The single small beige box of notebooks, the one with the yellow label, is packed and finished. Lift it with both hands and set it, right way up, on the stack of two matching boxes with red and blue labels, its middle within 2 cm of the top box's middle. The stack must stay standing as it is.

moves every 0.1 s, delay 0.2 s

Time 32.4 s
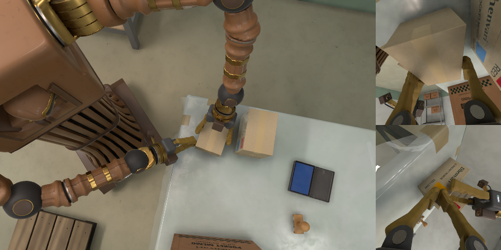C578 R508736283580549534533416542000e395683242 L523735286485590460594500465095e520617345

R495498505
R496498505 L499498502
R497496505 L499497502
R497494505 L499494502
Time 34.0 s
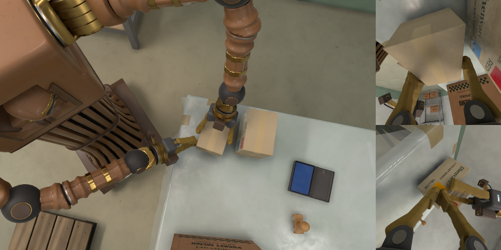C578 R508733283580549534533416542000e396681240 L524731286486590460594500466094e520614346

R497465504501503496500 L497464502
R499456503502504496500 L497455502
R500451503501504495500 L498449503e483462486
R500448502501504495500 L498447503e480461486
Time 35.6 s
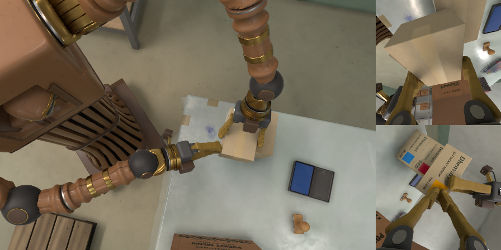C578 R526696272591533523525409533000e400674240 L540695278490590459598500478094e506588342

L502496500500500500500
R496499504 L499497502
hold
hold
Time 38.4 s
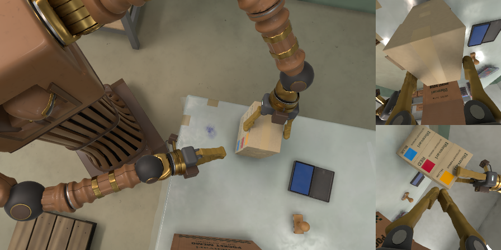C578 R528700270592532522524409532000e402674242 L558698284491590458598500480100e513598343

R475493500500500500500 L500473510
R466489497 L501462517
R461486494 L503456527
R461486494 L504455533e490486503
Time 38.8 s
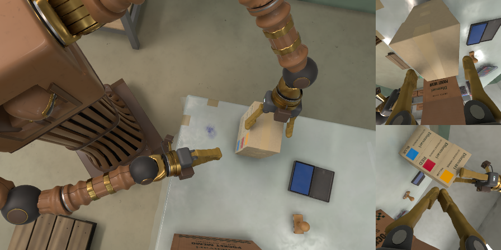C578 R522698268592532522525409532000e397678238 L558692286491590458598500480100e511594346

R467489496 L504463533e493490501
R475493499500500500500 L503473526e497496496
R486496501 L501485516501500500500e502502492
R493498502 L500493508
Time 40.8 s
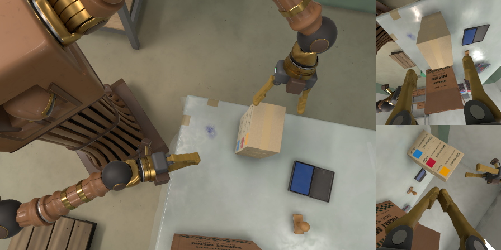C578 R509693265592532521524408532000e386682231 L560677297491591459598500480100e505586353

hold
hold
hold
hold
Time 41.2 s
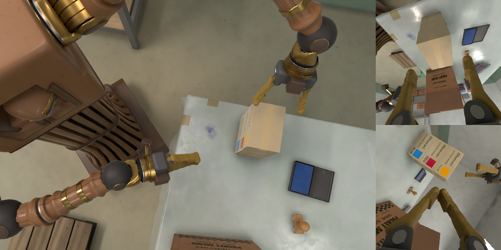C578 R509693265592532521524408532000e386682231 L560677297491591459598500480100e505586353

hold
hold
hold
hold
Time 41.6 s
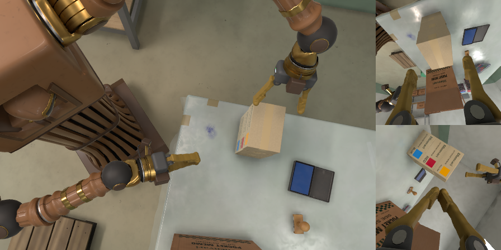C578 R509693265592532521524408532000e386682231 L560677297491591459598500480100e505586353

done
